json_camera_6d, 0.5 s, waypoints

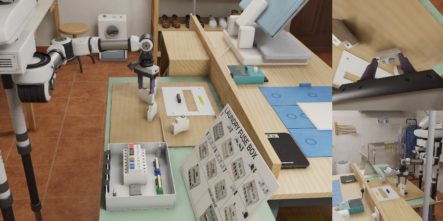R -93 -103 1768, -3 86 51, -80 -33 51, 58. Base. Camera 881, 4 -87 -50
{"arm": {"position": [-0.093, -0.103, 1.768], "rotation": [-0.605, 0.388, -0.695, -0.796, -0.330, 0.508], "gripper": 0.058}, "base": [0.000, 0.000, 0.000]}

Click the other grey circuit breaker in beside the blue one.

{"arm": {"position": [-0.093, -0.095, 1.773], "rotation": [-0.605, 0.389, -0.694, -0.796, -0.330, 0.508], "gripper": 0.018}, "base": [0.000, 0.000, 0.000]}
